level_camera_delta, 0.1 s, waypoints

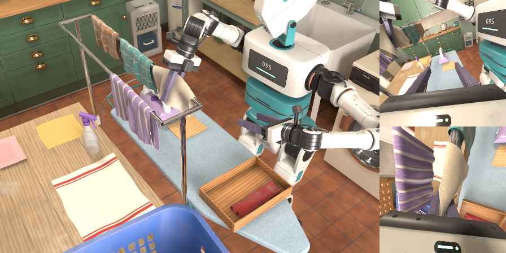R -82 815 1090, -37 89 -26, 73 45 52, 16. L 215 908 1083, -60 31 74, 80 17 57, 79. Base. Camera 2102, 0 66 76, 100 1 0

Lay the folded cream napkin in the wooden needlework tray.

R506481506500500499497 L500500500499500501500 B500500500
